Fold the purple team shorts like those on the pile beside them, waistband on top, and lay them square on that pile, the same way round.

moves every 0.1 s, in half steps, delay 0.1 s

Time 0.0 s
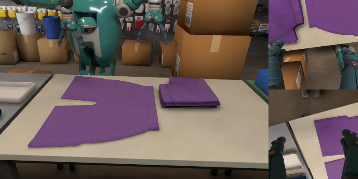C527 R410584546500600500598501479126t500425646i512574647m488574647e339522568 L526567521500600500402500520126t500575645i512426647m488426647e543493593

hold
B501501501
B504505505
B509510509
B513515513
B517520518
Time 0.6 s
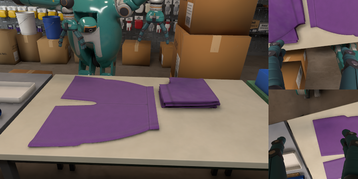C527 R413584544500600500598500480126t500425646i512574647m488574647e342522565 L529567521500600499402500518126t500575645i512426647m488426647e545493592

B520525522
B523528525
B525531527
B527534530
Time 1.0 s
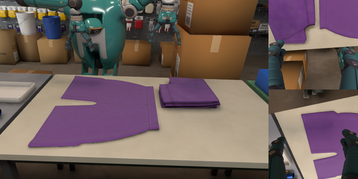C527 R427584532500600500599500486126t500425646i512574647m488574647e355522549 L545567517500600499401500512126t500575645i512426647m488426647e557493590

B529536532
B530536533
B530537533
B529537533
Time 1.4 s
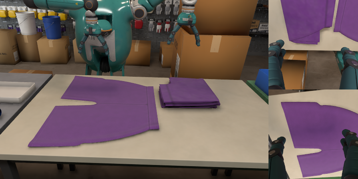C527 R451584518499600500600501496126t500425646i512574647m488574647e377522527 L570567514500600499400500502126t500575645i512426647m488426647e574493587

B529536532
B528535531
B526532529
B524529526
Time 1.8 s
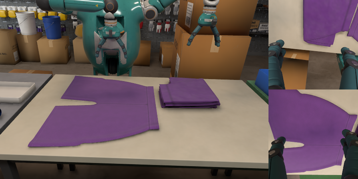C527 R476584505499600500600501506126t500425646i512574647m488574647e402522507 L595567513500600499400500492126t500575645i512426647m488426647e591493587

B521526523
B518522519
B514517516
B510512511
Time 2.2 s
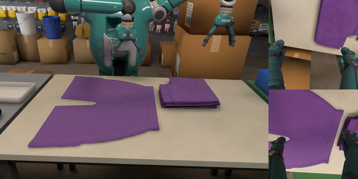C527 R495584497499600500599501513126t500425646i512574647m488574647e421522494 L613567514500600499401500485126t500575645i512426647m488426647e604493587

B506507507
hold
hold
R496500499t500501500i500499500m500499500
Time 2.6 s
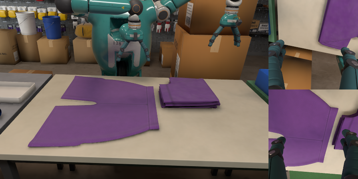C527 R502584495499600500599501516126t500425646i512574647m488574647e427522491 L619567515500600500401500483126t500575645i512426647m488426647e608493588

R490500490498502500500t500509500i500491500m500491500
R481500477t500512500i500488500m500488500
R471500469496502499500t500511500i500489500m500489500
R464500464494504499500t500508499i500490499m500490499
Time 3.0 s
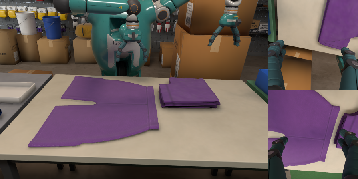C527 R499584493499600499599501515115t500433646i512565647m488565647e425522491 L619567515500600500401500483126t500575645i512426647m488426647e608493588

R459502459494504499500t500506500i500489500m500489500
R456502454494504499500t500506500i500489500m500489500
R452502450494504499500t500506500i500488500m500488500
R449502447494504499500t500507500i500489500m500489500
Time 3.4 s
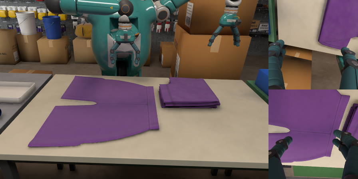C527 R490584484500600495599501512093t500442646i512552647m488552647e416522491 L618567515500600500401500483126t500575645i512426647m488426647e608493588

R446504443492506500500t500508500i500489500m500489500
R443504440492506500500t500508500i500489500m500489500
R443506436492506500500t500509500i500495500m500495500e456496513
R443508436490506500500t500509500i500495500m500495500
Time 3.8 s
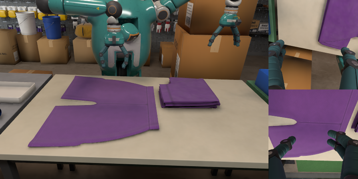C527 R478585472500599489600500508071t500451646i512539647m488539647e405523493 L619567515500600500401500483126t500575645i512426647m488426647e608493588

R440506434490506500500t500509500
R438508433490506500500t500501500i500499500m500499500
R439508430489508498500t500507499i500492499m500492499
R440510432489506498500t500503500i500499500m500499500
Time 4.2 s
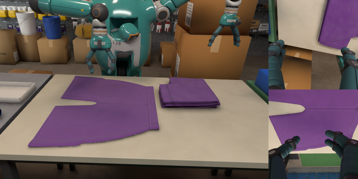C527 R465587457500598482600501503058t500460646i512535647m488535647e396523496 L619567515500600500401500483126t500575645i512426647m488426647e608493587

R442510432490504500500t500507499i500495499m500495499
R442512432488504500500t500502500i500502500m500502500
R444516432488504500500i500502500m500502500
R444522434488502500500e483510507
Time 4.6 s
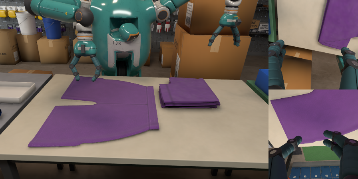C527 R451589442500597475600500499049t500465645i512531646m488531646e390526498 L619567515500600500401500483126t500575645i512426647m488426647e608493588

R447526437485500499500e485510505
R449530439485500499500
R452536440488500500500
R454536442488500500500
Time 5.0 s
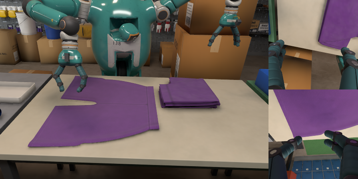C527 R439595427500594466600499499051t500465645i512533646m488533646e387529499 L618567515500600500401500483126t500575645i512426647m488426647e608494588

R457538447488500500500
R459536449488500500500
R464534452490500500500
R467534458490500500500
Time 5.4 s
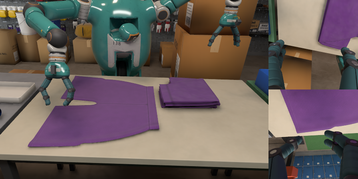C527 R429603415500591458600500499051t500465645i512533646m488533646e387535499 L618567515500600499401500483126t500575645i512426647m488426647e608494588

R470532463490500500500
R473528467492500502500
R478522472494500501500
R483520477496500499500
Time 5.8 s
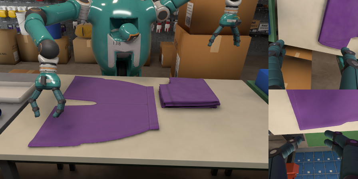C527 R423610406499588452600500499051t500465645i512533646m488533646e389541498 L618567515500600500401500483126t500575645i512426647m488426647e608494588

R489512486
R497504496498500500500
hold
hold
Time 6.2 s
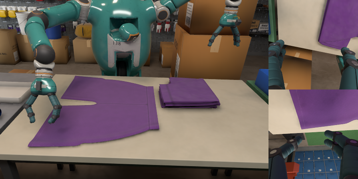C527 R420613403500587450600500499051t500465645i512533646m488533646e390543498 L618567515500600500401500483126t500575645i512426647m488426647e608494588

hold
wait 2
R502500500
hold
hold
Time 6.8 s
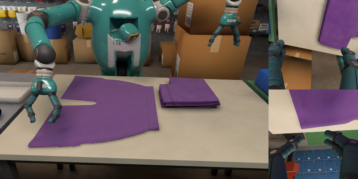C527 R421613403500587450600500499051t500465645i512533646m488533646e390543498 L619567515500600500401500483126t500575645i512426647m488426647e608494588

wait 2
L504500499498498500500
L508500500496496501500
L514500499494494501500
L520500498492492502500
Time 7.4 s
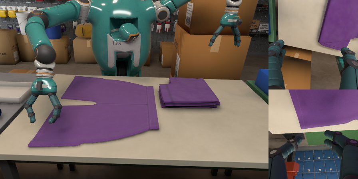C527 R421613403500587450600500499051t500465645i512533646m488533646e390543498 L620567515500600498402499481126t500575645i512426647m488426647e609494588

L526502499490488502500
L528504497486486503500
L529508494485486505500
L529512490485486507500
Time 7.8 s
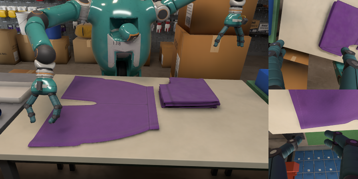C527 R421613403500587450600500499051t500465645i512533646m488533646e390543498 L625568514498599489404495472126t500575645i512426647m488426647e612499593

L528520486485484507500e524550518
L525528483485482509500e527562515
L520538478486482511500e528570507
L514552469486484513500e526578499
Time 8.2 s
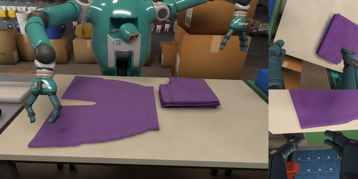C527 R421613403500587450600500499051t500465645i512533646m488533646e390543498 L631573511493597477409485461126t500575645i512426647m488426647e618510597

L504562458488486513500e525584481
L490574451492488514500e516586468
Re504496497 L472582442497492515500e511586453
L456582429498496513500e503582440
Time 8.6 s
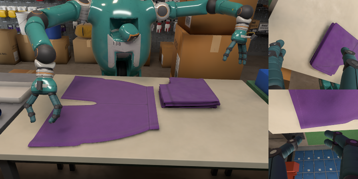C527 R421614403500587450600500499051t500465645i512533646m488533646e390543498 L630589501486594470416472454126t500575645i512426647m488426647e623529593

L436568415498500509500e494576426
R499514504 L413580411502506510500e485576411
L397560400499508506500e475560405
L384544398498512500500e464546399
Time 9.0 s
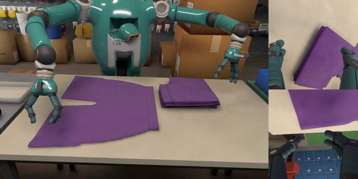C527 R421613403500587450600500499051t500465645i512533646m488533646e391543497 L614604482477593470417466456126t500575645i512426647m488426647e622547576

L371536401500516498500e455536393
L365522402499518494500e446522392
L362512409496518491500e441510395
L361496415493518487500e434498403
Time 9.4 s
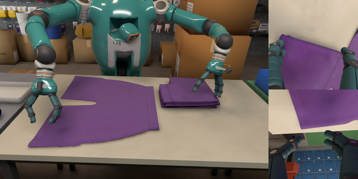C527 R421613403500587450600500499051t500465645i512533646m488533646e391543498 L585612460476593473411468466126t500575645i512426647m488426647e612555553

L363488427493520483500e429488408
L369484436492520481500e427482417
L377478445490518482500e428476426
L387476453490518482500e428472437
